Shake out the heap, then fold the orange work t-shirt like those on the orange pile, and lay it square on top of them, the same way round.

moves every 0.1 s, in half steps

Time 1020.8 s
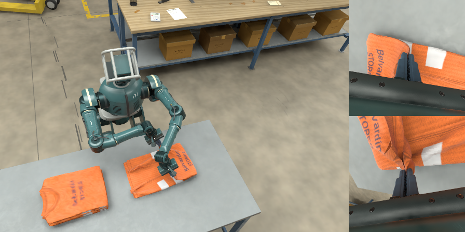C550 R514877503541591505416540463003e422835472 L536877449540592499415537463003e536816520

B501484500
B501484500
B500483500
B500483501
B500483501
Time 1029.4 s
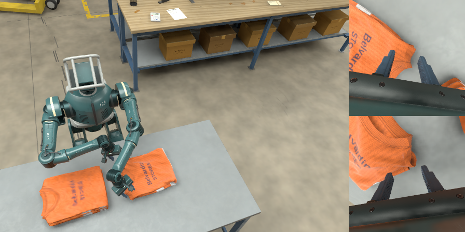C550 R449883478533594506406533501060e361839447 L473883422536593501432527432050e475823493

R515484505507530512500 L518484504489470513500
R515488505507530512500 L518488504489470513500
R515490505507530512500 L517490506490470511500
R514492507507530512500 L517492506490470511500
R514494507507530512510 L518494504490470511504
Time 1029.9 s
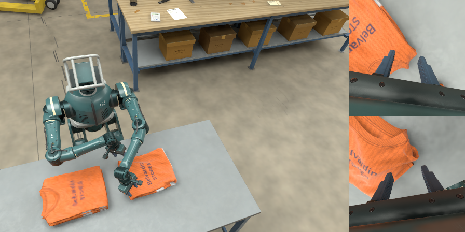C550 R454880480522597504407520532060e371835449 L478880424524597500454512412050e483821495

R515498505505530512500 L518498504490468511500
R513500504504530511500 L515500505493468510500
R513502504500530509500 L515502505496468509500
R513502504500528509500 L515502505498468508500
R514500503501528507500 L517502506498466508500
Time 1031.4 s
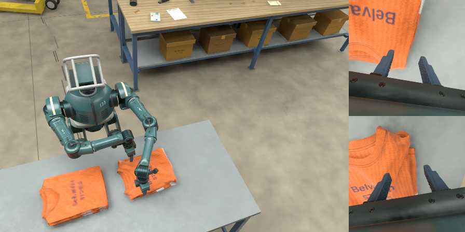C550 R466883484500600499456501590070e393832460 L492883428500600500539500408054e497824502

L504502502499492502500
hold
hold
R495518497491500491500 L496520498508502502500
R488538497485502486500 L492540498515502505500
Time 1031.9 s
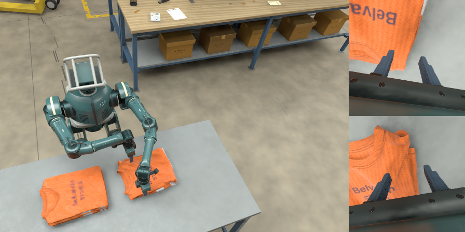C550 R465885484502600497457503590070e393833460 L492884428499600502540502408054e496825502

R488548497483504485500 L491552500517502506500
R495548497486502487500 L495550502513500504500
R499550502491500491500 L499550502508500502500
R498548499 L497548501
R500530500 L500530500
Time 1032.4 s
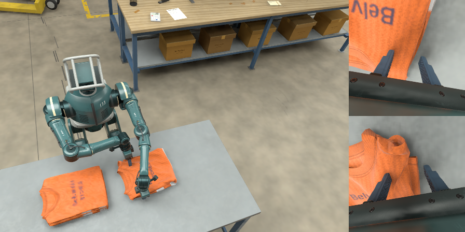C550 R464898483511599487459516590070e390838458 L490899428496599512539513409054e485835496

hold
R500500500500500500497
R500500500
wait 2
L500502500
R500502500 L500504500
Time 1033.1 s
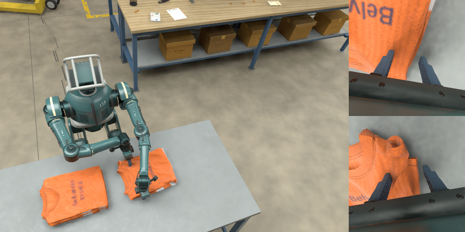C550 R464899483511599487459516590067e390839458 L490899428496599512539513409054e484835496

R500504500 L500506500
R500506500 L499506502
L499506502
R501504498 L500508500
R501504498 L500506500
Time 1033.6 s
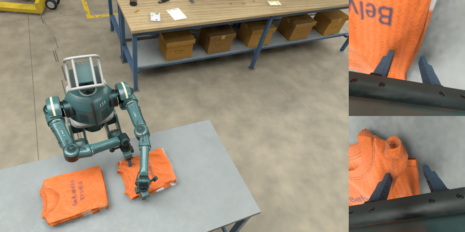C550 R464900483511599487459516590067e390839458 L490900428496599512539513409054e484836496

L500504500
R500502500 L500504500
R500504500 L499506502
hold
hold
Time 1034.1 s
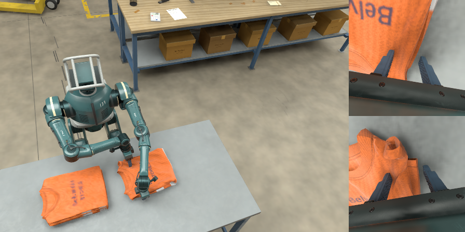C550 R464900483511599487459517590066e390839458 L490901429496599512539513409053e485836496

hold
R501504498500500500492 L500506500500500500493
R502504496 L499506502
R503504495500500500485 L498506504500500500486
R503504495
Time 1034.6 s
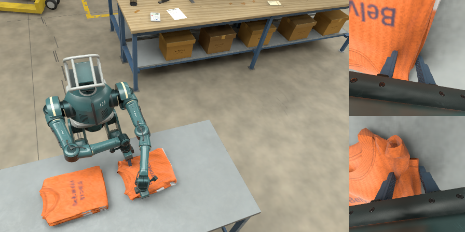C550 R464901483511599487459516590049e390839458 L490901429496599512539513409039e485836496

R503502495500500500490 L502506501500500500490
R501502494 L501506503500500500490
R502504496500500500490 L501506503498500499490
R502504496500500500490 L502506501498500499490
R502504496502500501490 L502508501500500500490
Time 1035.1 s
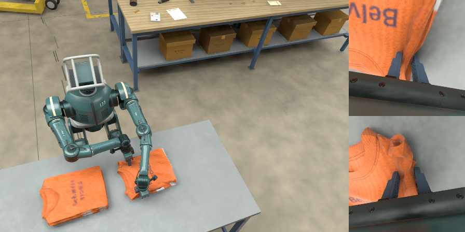C550 R465901481512598486459517590028e390839458 L490900430496599512539513409018e488835497

R500506496502500501490 L501508503500500500490
R502506496502500501490 L501508503498500499492
R502506496502500501490
R501506498502500501492 L500508500500500500495
R501506498502500501492 L499508502500500500495
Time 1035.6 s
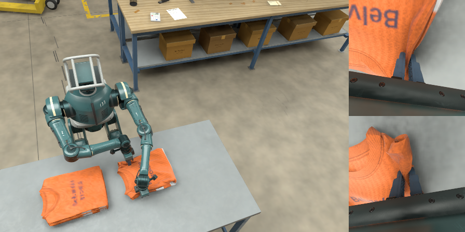C550 R465900480512598486459518590010e390839458 L489900431496599513539513409009e489835498

R500508500502500501494
R500508500502500501495
hold
R497508501
hold
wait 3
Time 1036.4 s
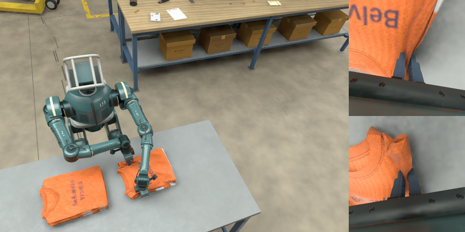C550 R465900480512598486459518590008e390839458 L489900431496599512539513409009e490835498

R497492501504502506500 L500492500496502505500
R497474501505502512500 L498474499492502507500
R499464502505502512500 L497462496489502508500
R498458504504504511500 L495458497489500508500
R496458500502504510500 L495458497489500508500
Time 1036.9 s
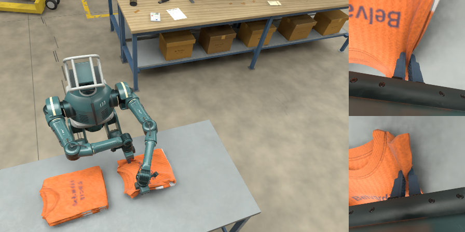C550 R465893480504599489461511591008e392836459 L488892431490599505537509408008e496831502

R496458500501502512500 L494458495489500508500
R492462498503502512500 L488460492489502508500
R490462497503504512500 L484460492489502508500
R488462497501504512500 L482462491491500509500
R488462497501502512500 L482462491491500509500
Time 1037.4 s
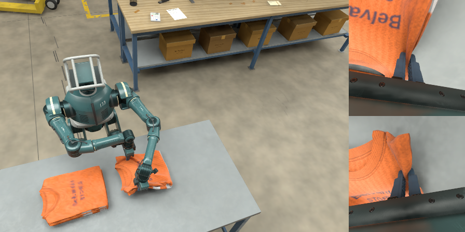C550 R463883479494599490462507592008e394830461 L485883429483599498536504407008e501827505

R487464496503502512500 L480464490489500508500
R485464495500502513500e504470506 L478464489489500508500
R483466494500502513500e505460507 L478464489491500509500
R481466493500502513500e501452507 L476466490491500509500
R479466492501504512500e499450506 L474466490491500509500
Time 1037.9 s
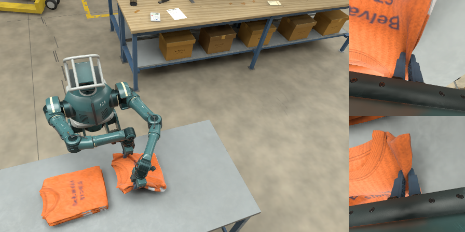C550 R458873477481598491463501593008e396821462 L479873427475596489536498407008e503823507

R477470493499504511500e495452506 L472470489492500507500
R476470490498504513500e498458508 L473468487492498507500
R478472491501502512500e497470505 L472472489494498508500
R487482496 L484482492495500506500
R494494499501500503500 L493494496
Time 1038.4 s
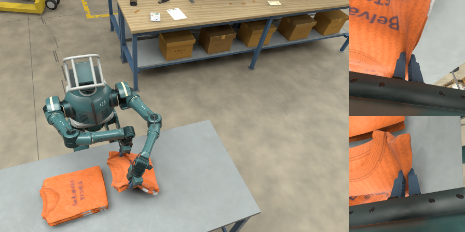C550 R453867475474596491465499594008e394811464 L473867424469594484536496407008e503822507

hold
hold
hold
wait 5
R493478496499500506500e502478510 L494478495497500505500
R486454493497500512500e504454520 L486456491496500509500
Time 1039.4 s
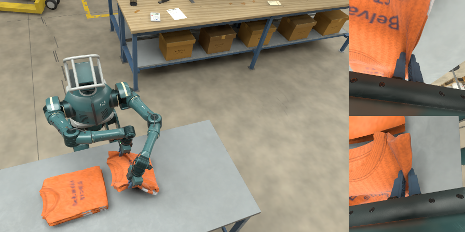C550 R453866475472596491465499594008e395810464 L472865424468593483536496407008e502822507

R482442491494500513500e503442526 L482444491495500511500
R481444493494500513500e503448526 L482444491496498513500
R484446492496500513500e503452530 L485446490496498513500
R484444492495500515500e504452533 L485446490494500513500
R481444493495500515500e504454533 L482446491495500511500
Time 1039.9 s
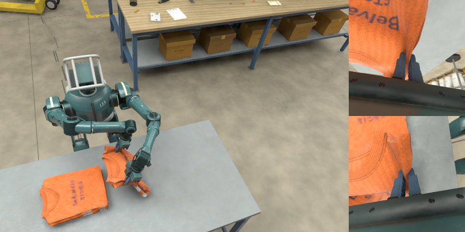C550 R448851473461591486465499594008e395796472 L468851422458588479537496407008e501818506

R481444493496500513500e504458533 L483446489494500513500
R482446491496500513500e503462535 L483446489494500513500
R484448492494500513500e503466535 L485448490495500511500
R491466496e503478521 L489466495496500507500
hold
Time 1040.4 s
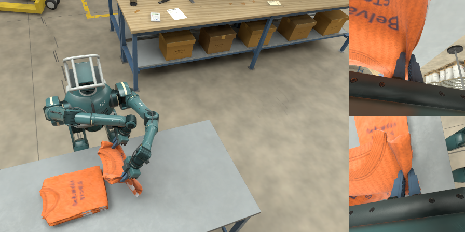C550 R444838471451585481465500594008e396787480 L463838420449583476537496407008e498814505

R500500500
hold
hold
hold
hold
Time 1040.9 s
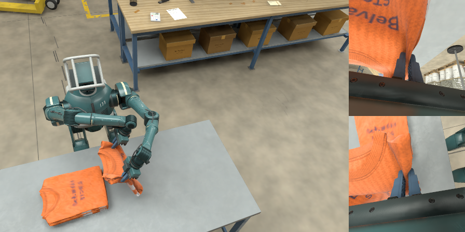C550 R444838471451585481465500594008e396787480 L464838420449582476537496407008e498814505

hold
hold
hold
B500499500
B500497500
B500496500
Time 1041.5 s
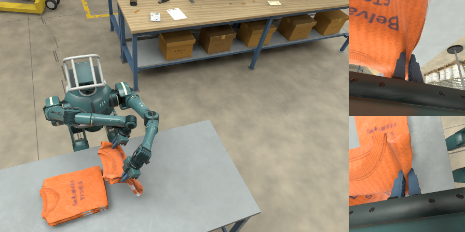C550 R444838471451585481465500594008e395787480 L463838420449582476537496407008e497814505

B500495500
B501493500
B501492500
B501491500
B500490500
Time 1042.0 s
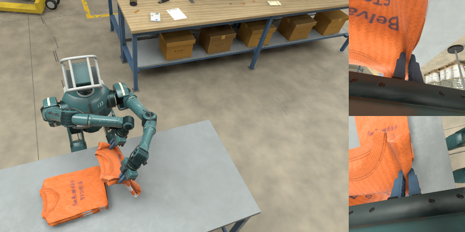C550 R440838469451585481465500594008e392787478 L460838418449582476537496407008e494814503

B500489500
B500488500
B501487500
B501486500
B501485500
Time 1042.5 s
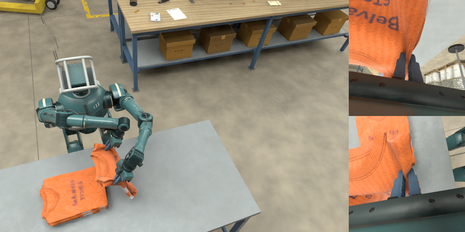C550 R435838467451585481465500594008e386787475 L455838415449582476537496407008e488814500

B501484500
B501484500
B501483500
B501483500
B501483500
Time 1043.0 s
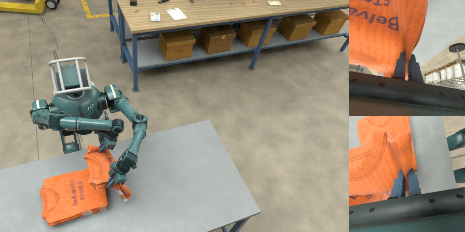C550 R428838463451585481465500594008e378787471 L447838412449582476537496407008e480814496

B501483500
B501482500
B501482500
B501483500
B501483500
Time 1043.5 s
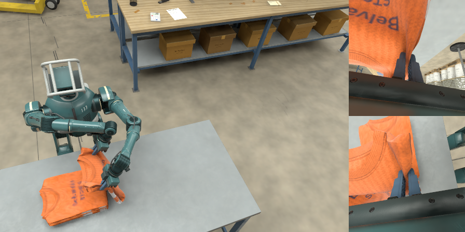C550 R419838459451585481465500594008e370787467 L439838408449582476537496407008e472814493

B501483500
B501484500
B501485500
B501485500
B500486500
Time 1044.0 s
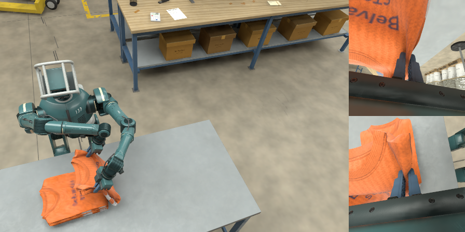C550 R412838455451585481465500594008e363787464 L431838404449582476537496407008e465814489

B500486500
B501487500
B501488500
B501490500
B500491500
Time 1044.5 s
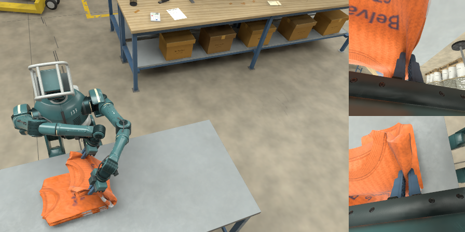C550 R405838452451585481465500594008e357787461 L424838401449582476537496407008e459814486

B500492501
B500493500
B501495500
B501496500
B500497500
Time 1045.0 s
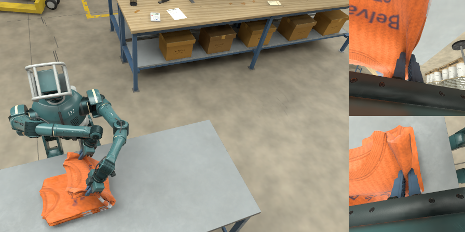C550 R402838451451585481465500593008e354787459 L422838399449582476537496407008e456814485

hold
hold
hold
hold
hold
hold
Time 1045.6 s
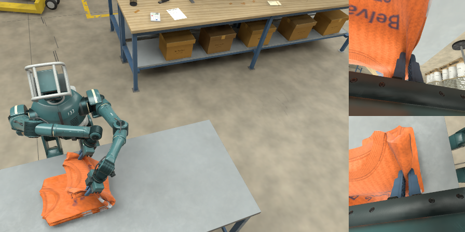C550 R402838451451585481465500594008e353787459 L421838399449582476537496407008e455814485

R487496509 L487496509
R474492516e477474502 L472490515498498499500
R464492514e469464505 L463490513497498496500
R462494506e465470499 L462494504
R462500497503502499500e461480488 L462502495501498498500
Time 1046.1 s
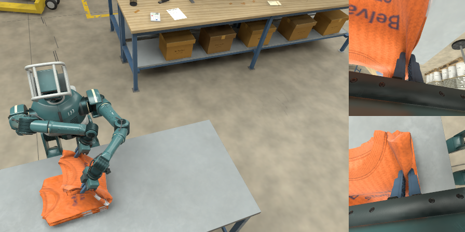C550 R395837453451585481464501593008e347781459 L414837402450583474538494408008e457813486

R462506491504502497500e461484483 L461506488501498498500
R461510488502500496500e461480490 L462510486500500496500
R463512489503500495500e462478497 L464512487501500494500
R466516488503500495500e462484495 L466516488501500494500
R468520489503500495500e465492485 L470520488503500495500
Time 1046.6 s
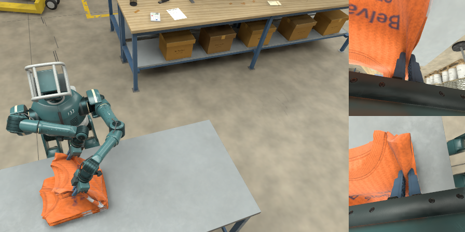C550 R386840450455587483465500594008e337776457 L405840399454585475538494408008e450812482

R471524490503502495500e467498482 L472526489503500495500
R473528491504502493500 L472528489501500494500
R473528491504500493500 L472528489501500494500
R473528491503500495500 L474528490502498492500
R473530491504500493500 L474530490502500492500
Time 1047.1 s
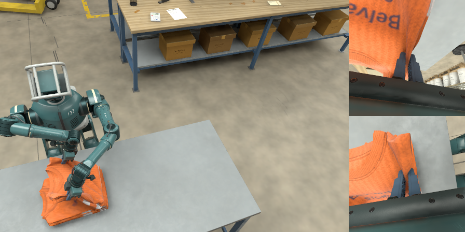C550 R378847447460590485465500594008e328776452 L397847396459588478538494408008e443814478

R475532492504500493500e464514474 L476530490502500492500
R477532493504500491500 L478532491502500492500
R479532492504500491500 L478532491502500492500
R479532492504500493500 L480532490502498492500
R480532495504500493500 L481532493504500493500
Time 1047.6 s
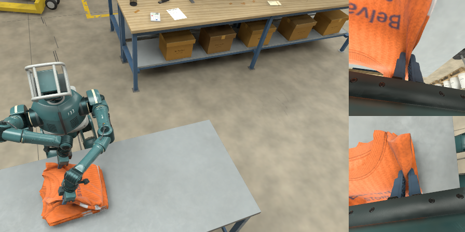C550 R373855445466593487465500594008e320780446 L392854394465591479537493407008e436816474

R487520498 L489522495503500495500
hold
hold
hold
hold
hold
